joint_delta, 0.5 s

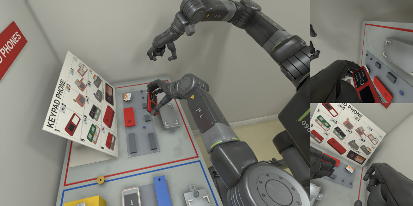R joints 131 76 -111 106 -98 71 -145, 480 -398 1079, 0 0 -100, 100 -5 0, 31, tips 15 15 108, 16 79 108, 6 44 74, -9 40 66, -21 39 60. L joints 94 -9 -92 73 53 -49 -12, 529 -244 986, 71 4 -71, 3 99 10, 96, tips 15 14 122, 21 -109 122, 4 -109 124, -12 -103 122, -28 -102 103. Torso joints 274. Base. Camera 526 195 1470, -1 -67 -74, -100 4 -3

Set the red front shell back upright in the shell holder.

R482474513433612512460501t500500500i500500500m500500500r500500500l500500500 L570581481663434533372498t499478505i499513504m500507501r500500500l500500500 B500500500
